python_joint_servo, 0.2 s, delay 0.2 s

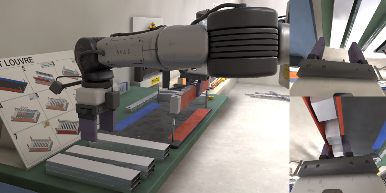R joints 103 55 -111 138 85 -78 13, 356 -214 126, 3 -1 -100, 94 -34 4, 25. L joints 92 36 -99 80 93 -83 22, 615 233 126, 0 0 -100, -36 -93 0, 66. Torso joints 270. Base. Camera 479 914 365, 5 -97 -23, -100 -5 2
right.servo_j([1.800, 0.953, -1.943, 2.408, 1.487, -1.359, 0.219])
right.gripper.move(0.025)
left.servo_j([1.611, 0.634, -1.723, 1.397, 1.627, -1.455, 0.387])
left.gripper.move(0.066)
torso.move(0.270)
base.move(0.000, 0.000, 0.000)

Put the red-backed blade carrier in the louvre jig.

right.servo_j([1.799, 0.944, -1.969, 2.405, 1.470, -1.338, 0.225])
right.gripper.move(0.016)
left.servo_j([1.610, 0.633, -1.723, 1.397, 1.626, -1.454, 0.387])
